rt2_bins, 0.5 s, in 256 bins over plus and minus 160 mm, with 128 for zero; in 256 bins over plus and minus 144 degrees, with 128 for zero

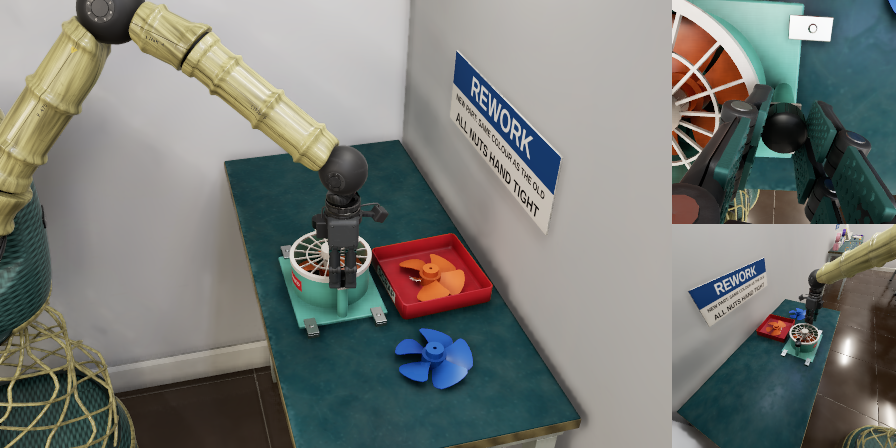R 732 -468 114, 0 0 -100, -35 -94 0, 28. Camera 319 -1510 1025, 29 76 -58, 93 -36 0

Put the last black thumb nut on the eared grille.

0 129 129 128 128 128 128 165
